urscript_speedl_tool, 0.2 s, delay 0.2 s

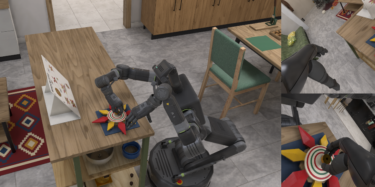R -87 1253 1340, 0 100 -1, 79 -1 -62, 27, tips 16 26 125, 24 67 125, 6 68 126, -10 40 66, -21 39 59. L 43 1020 1020, 0 100 0, 98 0 21, 96, tips 15 12 123, 21 -106 124, 4 -106 125, -13 -107 122, -28 -104 102. Base. Camera 2103, 3 63 77, 100 -5 0

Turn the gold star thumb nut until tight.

speedl(in_tool([-0.002, 0.001, 0.000, 0.01, -0.02, 1.79]), a=5) # right
rq_move(229) # right
set_thumb([0.004, 0.020, -0.006]) # right
set_index([-0.004, -0.008, -0.006]) # right
set_middle([0.000, -0.007, -0.004]) # right
set_ring([0.000, 0.000, -0.007]) # right
set_little([0.000, 0.002, -0.010]) # right
speedl(in_tool([0.000, 0.000, 0.000, 0.00, 0.00, 0.00]), a=5) # left
rq_move(0) # left
set_thumb([0.000, 0.000, 0.000]) # left
set_index([0.000, 0.000, 0.000]) # left
set_middle([0.000, 0.000, 0.000]) # left
set_ring([0.000, 0.000, 0.000]) # left
set_little([0.000, 0.000, 0.000]) # left
set_base([0.000, 0.000, 0.00])
